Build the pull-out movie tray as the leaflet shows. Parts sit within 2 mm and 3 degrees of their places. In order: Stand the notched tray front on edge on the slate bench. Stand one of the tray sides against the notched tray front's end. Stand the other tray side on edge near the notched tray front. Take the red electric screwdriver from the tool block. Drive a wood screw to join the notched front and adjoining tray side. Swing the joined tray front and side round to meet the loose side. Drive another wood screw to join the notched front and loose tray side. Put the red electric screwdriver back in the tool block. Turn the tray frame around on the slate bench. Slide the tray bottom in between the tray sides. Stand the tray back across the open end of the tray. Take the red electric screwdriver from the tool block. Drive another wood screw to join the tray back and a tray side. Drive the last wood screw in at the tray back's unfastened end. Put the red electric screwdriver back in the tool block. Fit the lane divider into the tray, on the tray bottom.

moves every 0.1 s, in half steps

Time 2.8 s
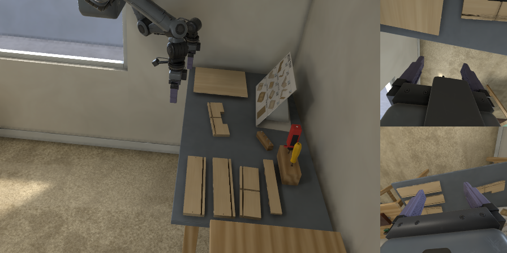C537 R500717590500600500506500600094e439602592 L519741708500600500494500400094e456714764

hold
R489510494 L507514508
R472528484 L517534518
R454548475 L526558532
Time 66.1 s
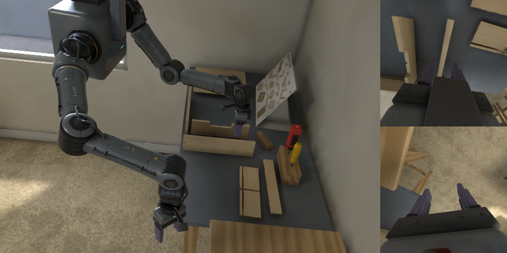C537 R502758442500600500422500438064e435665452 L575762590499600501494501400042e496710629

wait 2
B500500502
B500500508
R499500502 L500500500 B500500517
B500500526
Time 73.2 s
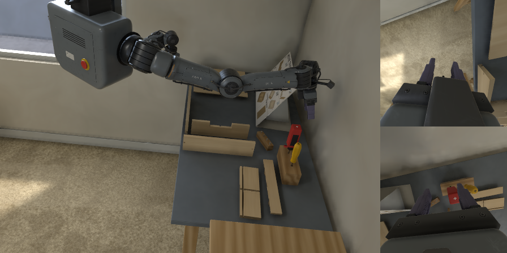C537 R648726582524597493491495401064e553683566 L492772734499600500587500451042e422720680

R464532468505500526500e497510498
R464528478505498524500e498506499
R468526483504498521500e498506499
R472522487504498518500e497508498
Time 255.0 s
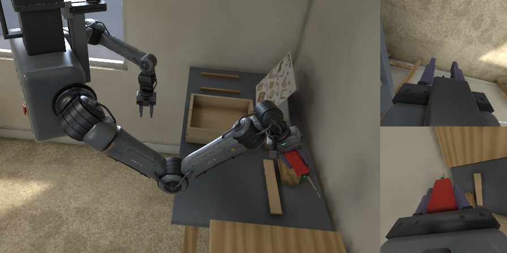C537 R602693466561579497423561519046e503712464 L466782638500600499400500496040e403679652

L528500489500500493500
L558498476499500484500
L590492461501500476500e522520487
L621484444501498466500e529530482
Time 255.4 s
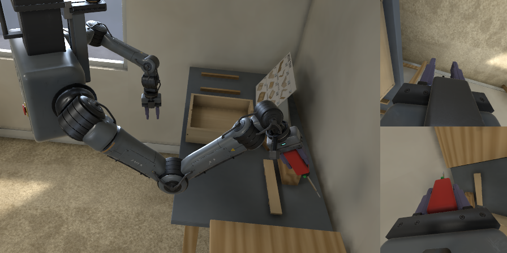C537 R601693466561579497423560519046e503712464 L478781633511599500401511496040e406681650

L646474427500492457500e535540474
L667458413496486452500e540544467
L675438402493480447500e543548460
L679416397486472442500e543556453
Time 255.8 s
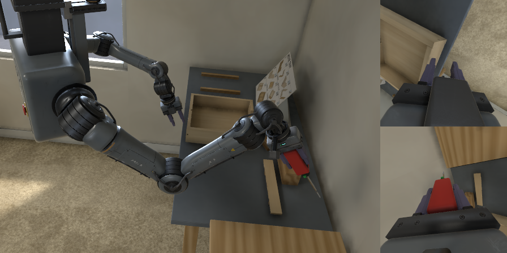C537 R602693466561579497423561519046e503712464 L508774617539592500409539488040e416691643

L669398403479462441500e541564443
L653384415472450444500e538568433
L627380438465438451500e532570424
L597390468456428459500e527572418
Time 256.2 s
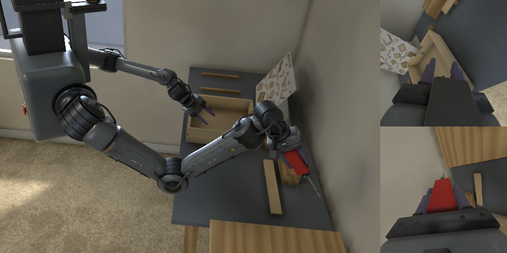C537 R602693466561579497423561519046e503712464 L543751597573569506441566454040e425705628

L564412498447420467500e521572410
L529444522440416480500e511568406
L495486539434412495500e508560403
L469528554427406507500e509546409
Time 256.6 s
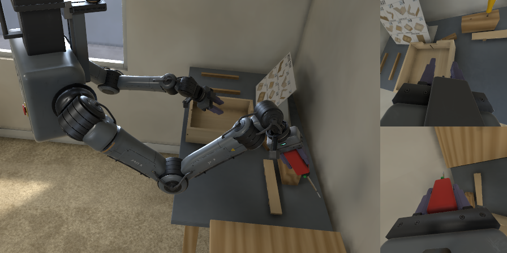C537 R602693466561579497423561519046e503712464 L554735598575561526496543410040e428720607

L454564571424398515500
L443588572421392521500
L434598548425394526500
L428596513433402529500
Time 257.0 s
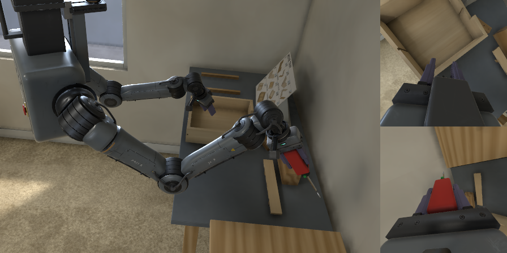C537 R602693466561579497423561519046e503712464 L544751612542586528564494423040e433723592

L427586490443414532500
L432568491457430530500e512494484
L441544508471448525500e502498501
L450526522483464519500
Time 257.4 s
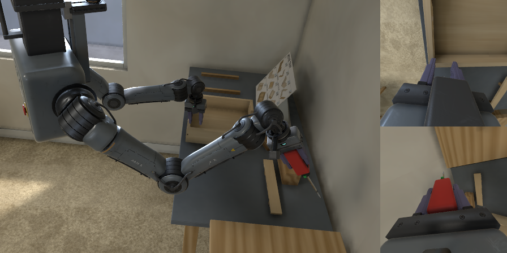C537 R602693466561579497423561519046e503712464 L527769612507600505598494481040e435722587

L462514524489478514500
L478508516494488508500
L491502508498494503500
hold
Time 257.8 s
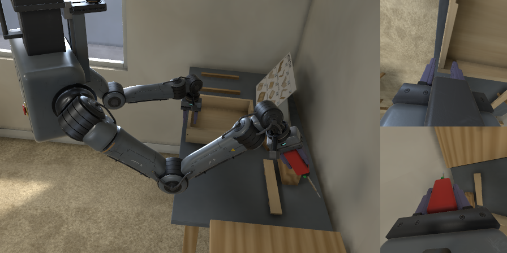C537 R602693466561579497423560519046e503712464 L521771616500600500600500493040e435722589

hold
hold
R502498501
R506502505500498497500
R513508512501494496500
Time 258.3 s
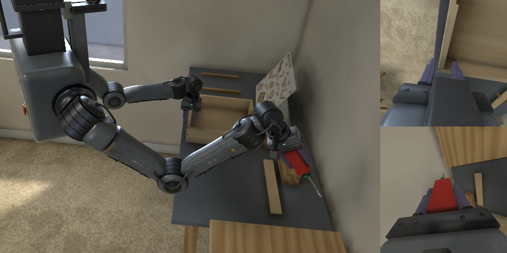C537 R603693467562578497423561518046e503712464 L521771616500600500600500493040e435722589

R519518525499488494500
R523526535500484490500
R529534547501480488500
R531542559501476486500
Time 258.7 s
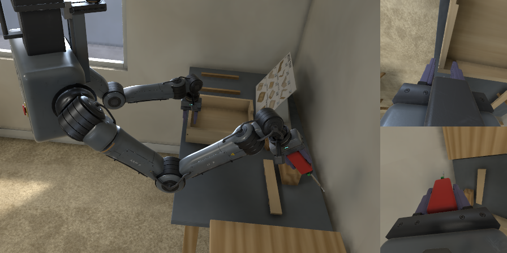C537 R608700476567574506426567508046e501714467 L521771616500600500600500493040e435722589

R527552573502470484500
R519562585505466481500e472526524
R510568593506464479500e471528508
R497572593507462480500e472530491
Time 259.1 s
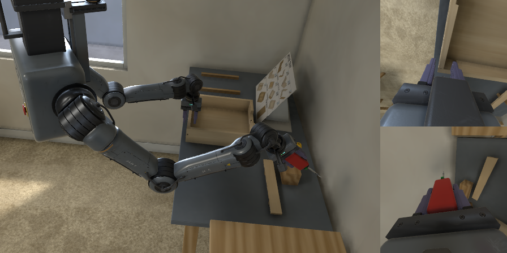C537 R612715495573563527436577493046e495720471 L521771616500600500600500493040e435722589

R485572592509462482500e473528477
R474572591509464484500e472526461
R463572588511466486500e472524451 L500500500
R452576586511464486500e470524450
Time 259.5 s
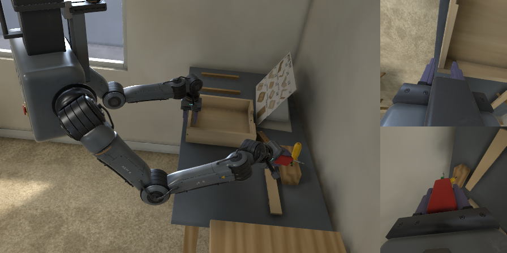C537 R606731515569552550449584483046e489726464 L521771616500600500600500493040e435722589

R440578585511462486500e469524451
R427582583514462485500e464522455
R413584582515462486500e460522460
R398584578517462488500e459520464
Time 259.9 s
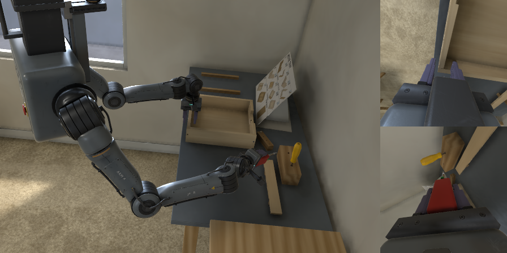C537 R588749533556539573464591480046e481731454 L521771616500600500600500493040e435722589

R384584570517462491500e459520469
R373580562517462491500e459518471
R364574553517462491500e459516474
R360568542518464493500e459514474
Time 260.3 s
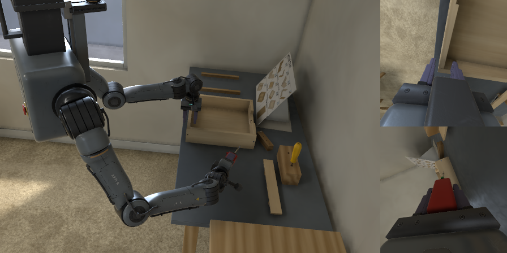C537 R560766546535524590476596484046e472735448 L521771616500600500600500493040e435722589

R361558530519468495500e462512474
R361550520518470496500e462510474
R369540511515472496500e464506475
R382530503514476498500e468504476
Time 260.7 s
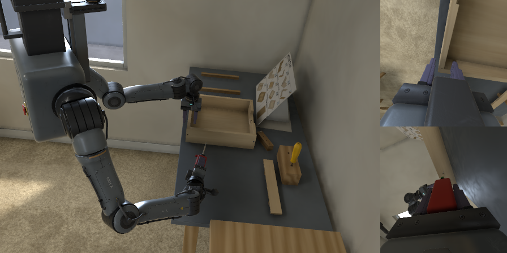C537 R530777550515512598481598491046e463737443 L521771616500600500600500493040e435722589

R400522499511482498500e474502478
R421514495508486499500
R448508496507490500500
R474502498
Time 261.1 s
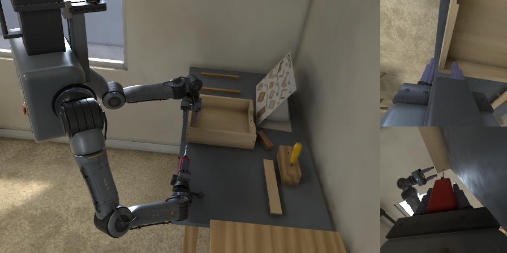C537 R515780549506506600482598495046e458737439 L521771616500600500600500493040e435722589

R493498500501498498500
R500498500
hold
hold
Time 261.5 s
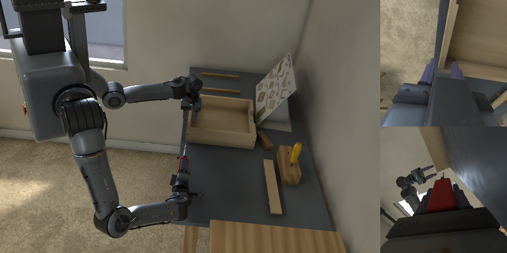C537 R514780549505506600483598495046e458737438 L521771616500600500600500493040e435722589

R502500501502500501500 L499512502
L497528500502502501500
R500498500 L497546500
L498558499500502500500
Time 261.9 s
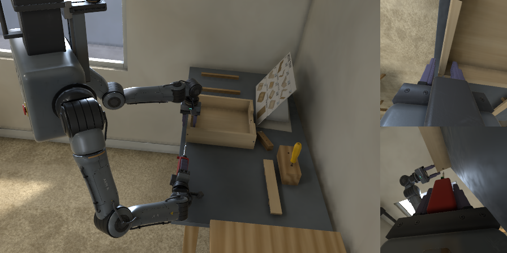C537 R514780549505505600482598496046e458737438 L520778616499600500600501492040e435722589

L498562499
L500558500
L502542501
L502524501
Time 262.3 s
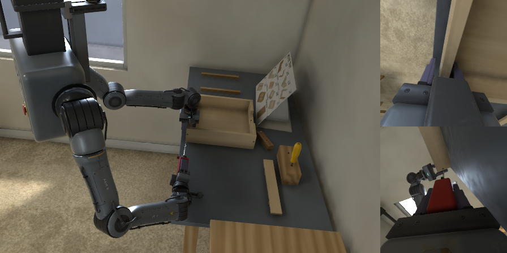C537 R514780549505505600482598496046e458737438 L520789616499600500600501491040e436721588

L500510500
hold
hold
L502500501500500500460
hold
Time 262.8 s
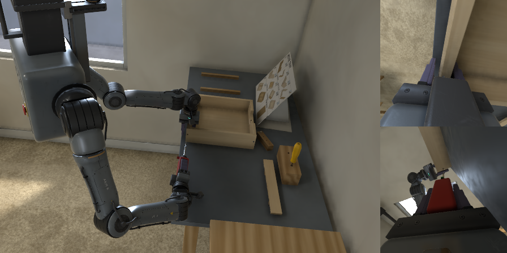C537 R514780549505505600482598496046e458737438 L520790616500600500600500491040e436721588

hold
hold
hold
hold
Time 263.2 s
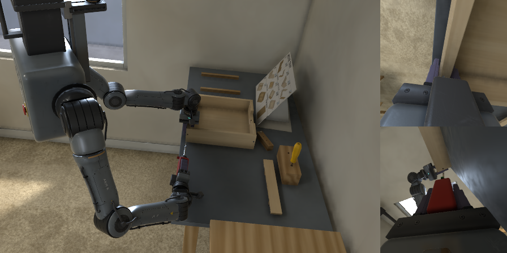C537 R514780549505505600482598496046e458737438 L520790616500600500600500491019e436721588

hold
hold
hold
hold
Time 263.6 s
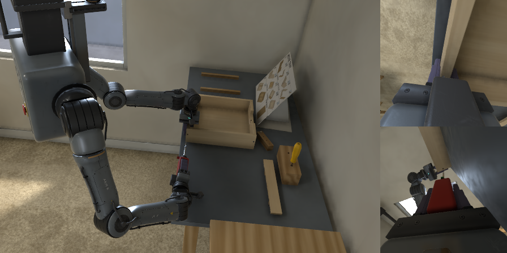C537 R514780549505505600482598496046e458737438 L520790616500600500600500492019e436721588

R502500507 L500500500500500500500
R504500515 L501500498500498500500
R504498528
R503500535
